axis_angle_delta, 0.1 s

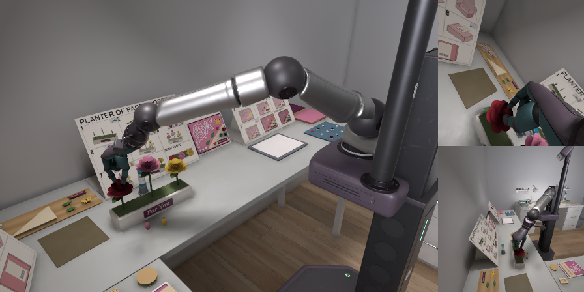R 500 600 160, 4 1 -100, 88 48 4, 5, tips 15 32 125, 16 59 126, 6 44 70, -10 40 63, -21 39 57. Base. Camera -281 906 645, 67 -60 -44, -68 -74 -2

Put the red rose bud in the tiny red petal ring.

position: 0.0 0.0 0.1; gripper: 0.6; thumb: 0.0 -0.2 0.0; index: 0.0 0.1 0.0; middle: 0.0 0.0 0.1; ring: 0.0 0.0 0.0; little: 0.0 0.0 0.0
base: 0.0 0.0 0.0
